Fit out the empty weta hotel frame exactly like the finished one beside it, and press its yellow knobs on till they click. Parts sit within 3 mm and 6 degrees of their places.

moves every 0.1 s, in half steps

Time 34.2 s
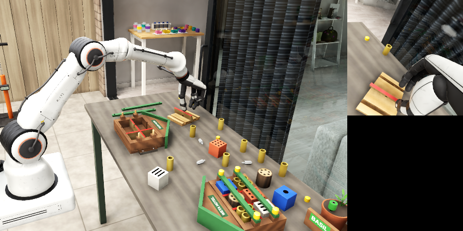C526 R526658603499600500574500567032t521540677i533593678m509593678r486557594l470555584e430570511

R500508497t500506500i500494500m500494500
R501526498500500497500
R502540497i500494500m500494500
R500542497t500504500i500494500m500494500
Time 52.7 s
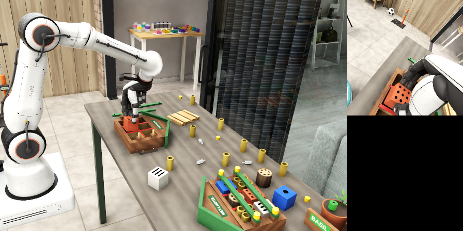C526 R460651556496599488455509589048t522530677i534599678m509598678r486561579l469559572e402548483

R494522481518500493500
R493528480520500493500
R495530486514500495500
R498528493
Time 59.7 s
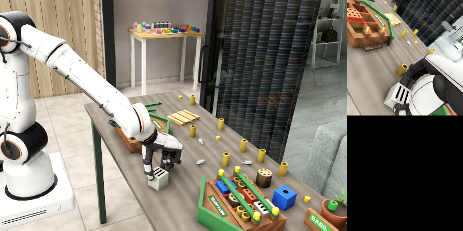C526 R493663475501600500564500577050t522529677i534601678m509600679r486557593l469556584e390545468

Rt500502499i500499500m500498499
Rt500511498i500497499m499495498r500500499l501500499
Rt501519497i499495499m499491498r500500496l501501496
Rt502524496i499491498m499489497
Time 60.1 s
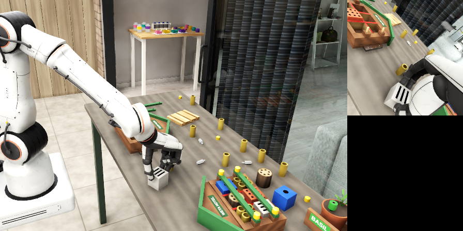C526 R493663475501600500564500577049t521530677i534600678m509600678r486557592l470556583e391545467

Rt501522495m500488496r500500496l501501496
Rr500500496l501501497
R500496500i499490498r500501496l501501497
R505476504t501521496r500501496l500501497
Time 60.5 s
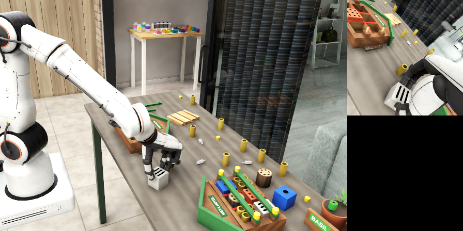C526 R493663475501600500564500577047t522531677i534600678m509600678r486557586l470557578e390545468

R512452511r500501496l500501497
R525428523
R534418538i499491498r499501497l500501497
R535430560500504503500
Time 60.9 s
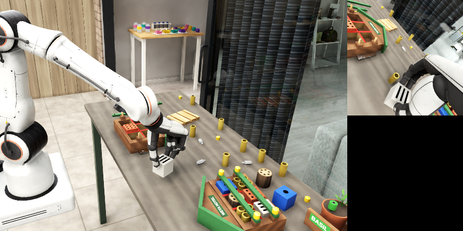C526 R498649480501600500564500577048t522531677i534600678m509599678r486558582l470559575e387545469

R529452583500508503500r499502498l500501498
R518470600500510503500
R507478609500512503500
R491484610502512504500r500502498l500500499
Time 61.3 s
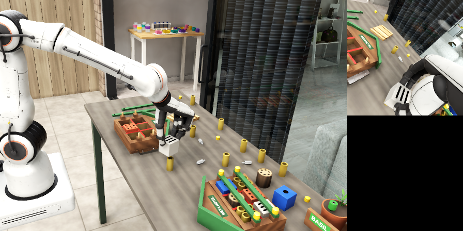C526 R502642500497600499569503572048t522531677i534600678m509599678r486560580l469560573e387545470

R476484607503512502500
R465484606503512502500
R458486601503512502500
R451486598503510502500
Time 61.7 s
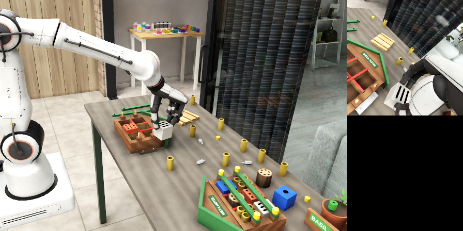C526 R495639523494600500576505565048t522531677i534600678m509599678r486561579l469560572e383545470

R447484595503510502500
R443484595502512504500
R438484591504512505500
R433484588504512505500
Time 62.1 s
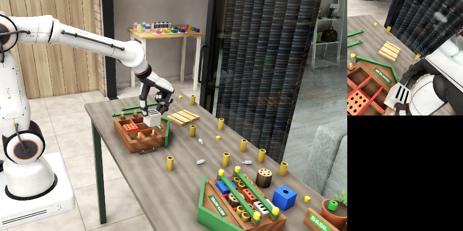C526 R483636543491600501581507559048t522531677i534600678m509599678r486561579l469560572e379545467

R428484578504512505500
R418484569504514505500
R410486555504514505500
R411500551504510505500
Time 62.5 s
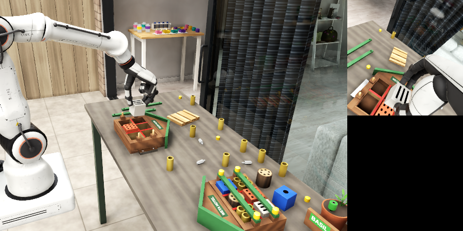C526 R468633557489599503586508551048t522531677i534600678m509599678r486561579l469560572e376545463

R423522548502508507500
R451544536
R479558522
R497556508
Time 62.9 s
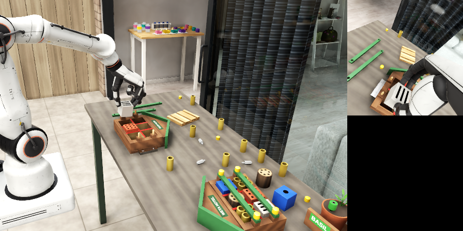C526 R454641567487599504588510547048t522531677i534600678m509599678r486561579l469560572e378545464

R500544500
R500522497
R500506497
hold
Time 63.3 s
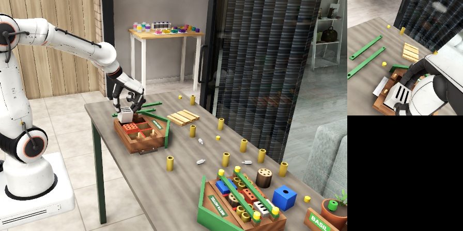C526 R454647567486599504588510547048t522531677i534600678m509599678r486561579l469560572e380545466

hold
hold
hold
R502498497
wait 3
R501506496500502500500
